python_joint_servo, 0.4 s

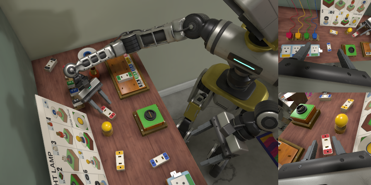R joints 31 53 -15 57 -78 105 -104, 422 -398 59, -3 79 -62, 100 4 0, 46. L joints 86 38 -64 124 -107 80 42, 431 34 294, 49 -44 -75, -67 -74 0, 83. Torso joints 450. Base. Camera 740 50 966, -43 -34 -83, -62 78 0
right.servo_j([0.538, 0.925, -0.260, 0.986, -1.354, 1.838, -1.811])
right.gripper.move(0.046)
left.servo_j([1.502, 0.666, -1.122, 2.158, -1.870, 1.405, 0.732])
left.gripper.move(0.083)
torso.move(0.450)
base.move(0.000, 0.000, 0.000)

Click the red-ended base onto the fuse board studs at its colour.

right.servo_j([0.502, 0.893, -0.271, 0.979, -1.367, 1.779, -1.833])
